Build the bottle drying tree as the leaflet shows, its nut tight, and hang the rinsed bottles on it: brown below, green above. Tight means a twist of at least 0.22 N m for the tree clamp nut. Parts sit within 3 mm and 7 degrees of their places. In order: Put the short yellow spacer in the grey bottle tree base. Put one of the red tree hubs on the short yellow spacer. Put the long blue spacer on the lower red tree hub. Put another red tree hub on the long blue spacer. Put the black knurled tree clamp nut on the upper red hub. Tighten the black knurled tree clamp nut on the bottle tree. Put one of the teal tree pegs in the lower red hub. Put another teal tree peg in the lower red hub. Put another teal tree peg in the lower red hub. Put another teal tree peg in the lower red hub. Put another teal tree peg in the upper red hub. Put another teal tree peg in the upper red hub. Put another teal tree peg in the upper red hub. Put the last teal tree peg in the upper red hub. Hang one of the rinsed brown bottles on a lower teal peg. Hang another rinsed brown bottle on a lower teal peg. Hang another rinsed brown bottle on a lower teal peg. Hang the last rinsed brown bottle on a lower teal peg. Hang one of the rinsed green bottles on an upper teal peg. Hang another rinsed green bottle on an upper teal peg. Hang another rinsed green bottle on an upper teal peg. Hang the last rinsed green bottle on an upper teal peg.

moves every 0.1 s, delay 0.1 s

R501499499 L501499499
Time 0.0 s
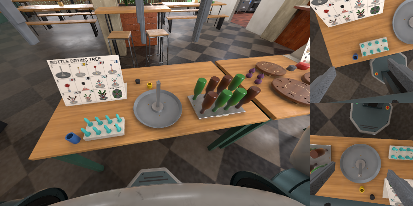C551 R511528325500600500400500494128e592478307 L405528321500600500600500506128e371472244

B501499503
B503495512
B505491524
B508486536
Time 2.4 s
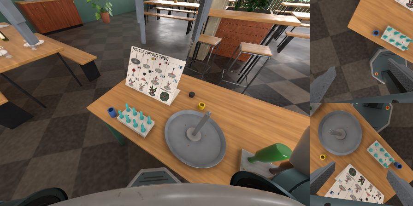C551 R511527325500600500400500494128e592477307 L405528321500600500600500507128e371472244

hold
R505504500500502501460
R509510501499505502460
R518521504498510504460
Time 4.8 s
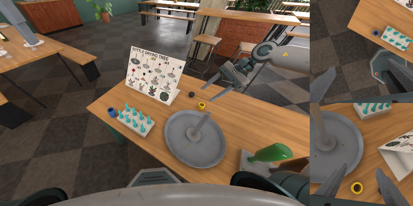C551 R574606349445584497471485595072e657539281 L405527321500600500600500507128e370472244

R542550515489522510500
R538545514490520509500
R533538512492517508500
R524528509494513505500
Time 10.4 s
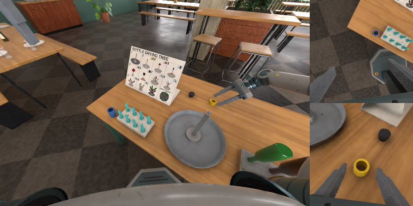C551 R606637365433574504506501600072e656553284 L405527321500600500600500507128e370472244

R491507500
hold
R498501499
hold
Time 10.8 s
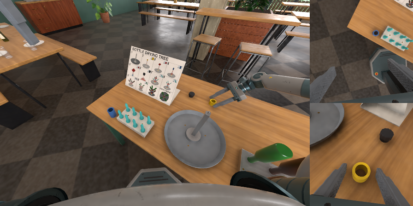C551 R602641366433574504506500600072e655554286 L405528321500600500600500506128e370472244

hold
hold
R499498499500500500460
R499498499500500500460
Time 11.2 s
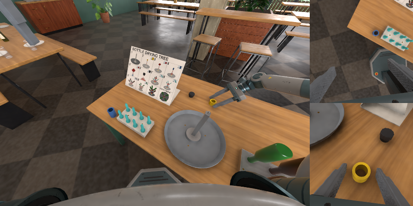C551 R602641366433574504506500600072e655554286 L405528321500600500600500506128e370472244

R499498499501500500460
R500499499501500500487
hold
hold
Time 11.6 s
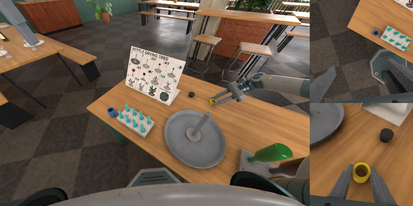C551 R602641366433574504506500600041e655554286 L405528321500600500600500507128e370472244

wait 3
R499493499
R499487498
R495477494500497500500
R491468489500494500500
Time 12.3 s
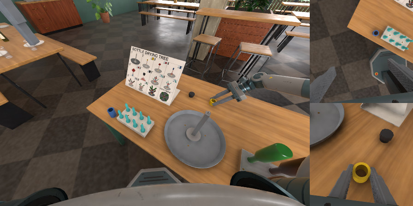C551 R602640365433574504506500600041e655553285 L405528321500600500600500506128e370472244

R483459480500487500500
R476453471500482500500
R471450465500478500500e500483499
R468449461499475500500e498482502
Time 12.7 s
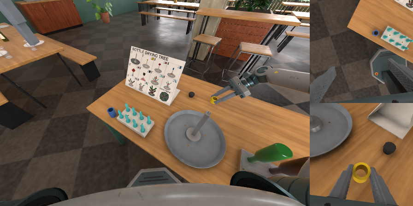C551 R598629361433574498496499600041e656550283 L405528321500600500600500507128e370472244

R467448459499474500500e496481506
R467449458499473500500e495481507
R467449457499473500500
R467449457499473500500
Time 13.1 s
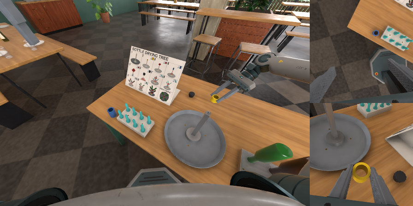C551 R588613349437575480469500595041e656544283 L405528321500600500600500507128e370472244

R467450456499472501500
R467450457499472501500
R467451457499472501500
R468452459499473500500e484476521
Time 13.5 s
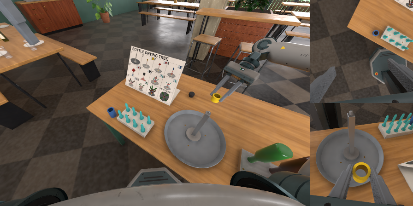C551 R577597335445575462442500582041e654539286 L405527321500600500600500507128e370472244

R472457462499476500500e484475519
R476463468499479500500
R483473476499485500500
R488481483499489501500
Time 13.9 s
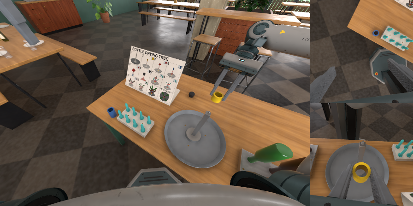C551 R568583323458575448422500563041e650531292 L405528321500600500600500506128e370472244

R494489490
hold
hold
hold
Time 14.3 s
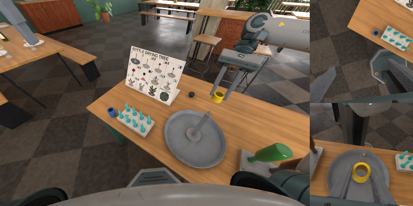C551 R565578319463574444417500555041e648529294 L405527321500600500600500506128e370472244

hold
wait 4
R496499494
R491500487
R482500476
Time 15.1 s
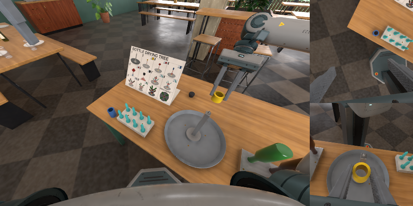C551 R565578319463574444417500555041e647529294 L405527321500600500600500507128e370472244

R476500467
R474501465501500500500
R477503468
R484507478e499497500
